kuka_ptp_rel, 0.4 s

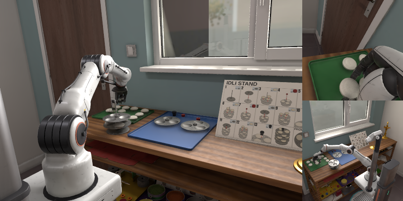R joints -25 55 53 19 50 -46, 757 446 875, -15 16 -98, 73 69 0, 30, tips 21 32 176, 22 102 178, 9 62 94, -14 59 84, -30 58 76. Torso joints 461. Base. Camera -337 -601 1312, 80 54 -25, 54 -84 -6

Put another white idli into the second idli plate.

PTP_REL {A1 3.28, A2 -6.26, A3 5.50, A4 3.02, A5 11.38, A6 -20.59}
GRIP(13.9)
